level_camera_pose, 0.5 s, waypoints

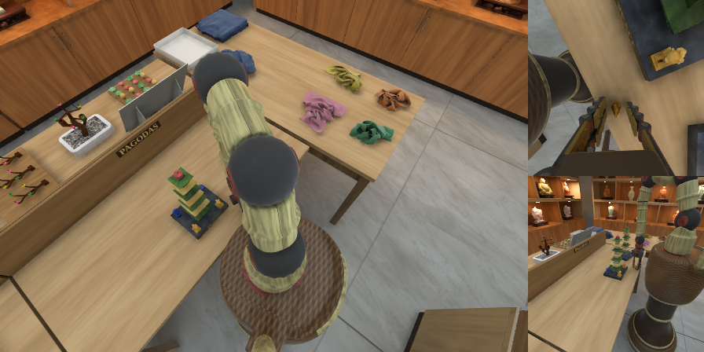R -86 1025 412, 1 100 -1, -51 1 86, 39. Base. Camera 1833, 0 87 50, 100 0 0
R478756353501600499449501586039 B500500500

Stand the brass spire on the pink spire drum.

R478757353501600499449501586009
